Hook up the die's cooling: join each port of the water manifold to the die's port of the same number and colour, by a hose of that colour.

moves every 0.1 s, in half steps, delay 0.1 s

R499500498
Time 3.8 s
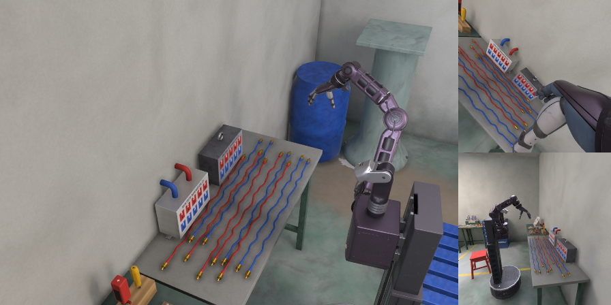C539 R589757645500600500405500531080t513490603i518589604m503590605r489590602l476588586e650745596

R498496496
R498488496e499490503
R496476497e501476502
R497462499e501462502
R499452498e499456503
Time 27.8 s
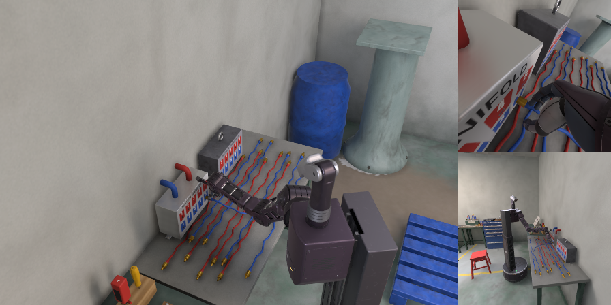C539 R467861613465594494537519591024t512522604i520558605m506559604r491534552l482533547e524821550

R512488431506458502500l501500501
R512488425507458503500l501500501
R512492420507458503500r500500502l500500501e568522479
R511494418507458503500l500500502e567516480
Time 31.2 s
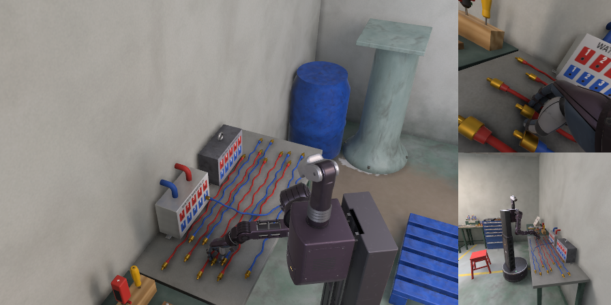C539 R472877539481595475411494544022t512522604i520557605m505557606r491534555l482533550e568827539

hold
Rm500500499
hold
R498502499
hold
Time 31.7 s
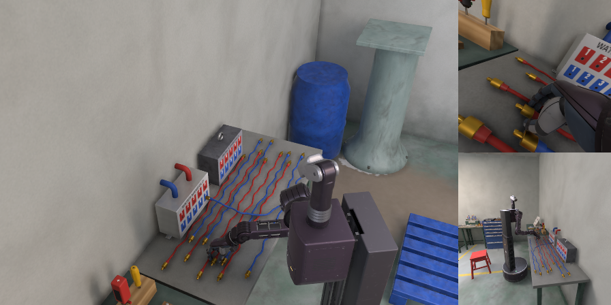C539 R472877539481595475411494544022t512522604i520557605m505557605r492534555l482533550e568827539

hold
Rt501501500
Rt501501501m500500501
hold
Rt501505500i500496500m500496500
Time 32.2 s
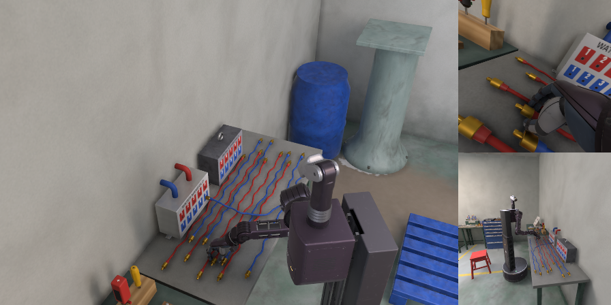C539 R472877539481595475411494544022t512522604i520557605m505556605r491534555l482533550e568827539

Rt500506500m500495500
Rt500506500i500496500m500495500
Rt500501500i500501500m500495500
Ri500501500m500495500
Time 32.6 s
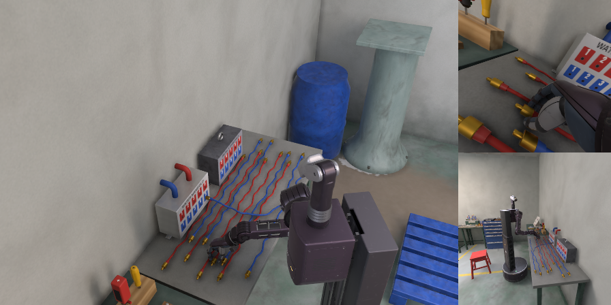C539 R472877539481595475411494544016t513525605i520554605m506552605r492534555l482533550e568827539

Rt500507498i500498499m500498499
Rt501515495i499493498m499495497r500500498l500500498
Rt502522492i499490497m499492495l501500498
R499502497t502522492i499490497m499490495r500500498
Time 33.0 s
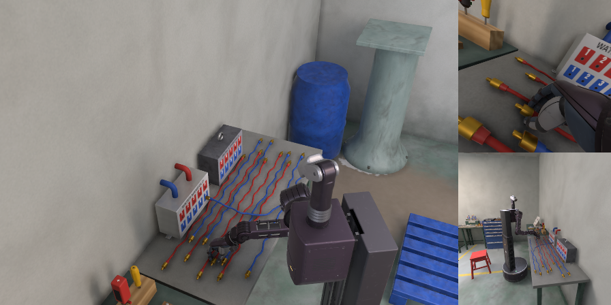C539 R472877539481595475411494544013t513526605i520553605m506551605r492534555l482533550e568827539

Ri499489497r500500498l501501498
Rr500500498l501500498
Rr500500498l500500498
Rr500500498l500500498
R498498499
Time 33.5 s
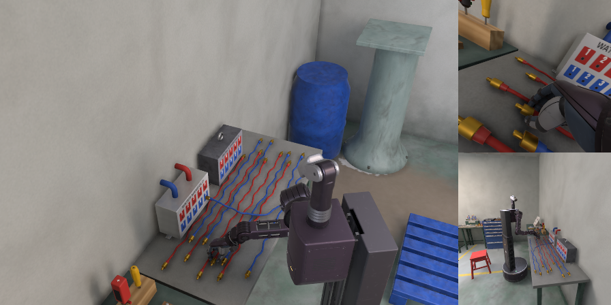C539 R472877539481595475411494544012t513528604i521553605m505551605r492534551l482533546e568827539

R494480500500504500500r500500498l500500498
R489462500500510500500t502518494i498491497m500491497r500500498
R485454500502522501500t502515495i498492497m500493497r500501498l500501498
R483460504503532499500
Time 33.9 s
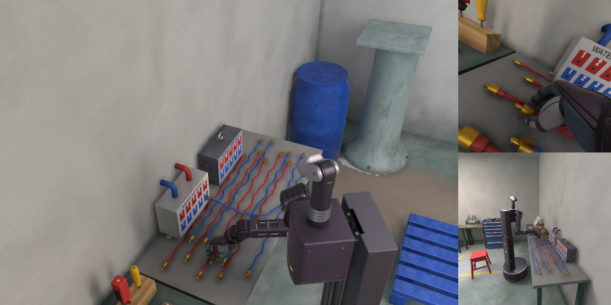C539 R471873539480595476413494548012t512527604i520553605m506551605r492534549l482533544e567828538

R482466507504538500500t502516495m499492497r500501499
R479468513504542500500t503518494i499491497m499491496r500501499l500501499e466528447
R481472520504542500500t503520493i498490497m499490496e463518469
R480472526504542500500t503521492i498489497m500490495e460514481
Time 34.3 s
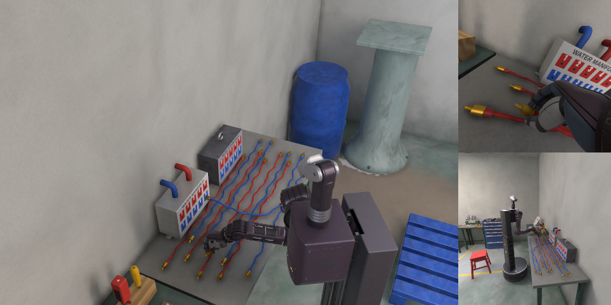C539 R467866542475595484428493569012t512527604i520553605m505551605r492535547l482535543e563833528

R483476534505540498500e459510489
R487478540503540497500e460506503
R490478550503542499500e461502505
R493478558504542500500e459504500
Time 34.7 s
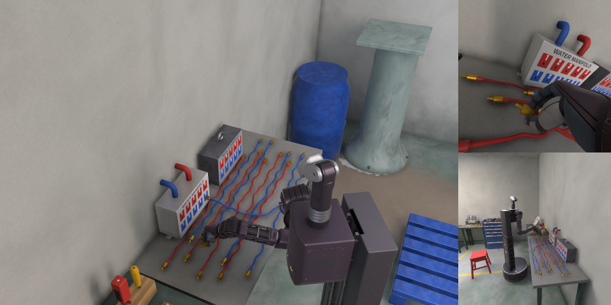C539 R464861549473596493449492586012t513527604i520553605m506551605r492536547l482535542e556835526

R497480564504542500500e458504495
R503482571505542498500t502515495i499492497m499493497r499501499
R507482577505542498500
R513482582504540500500e451504482
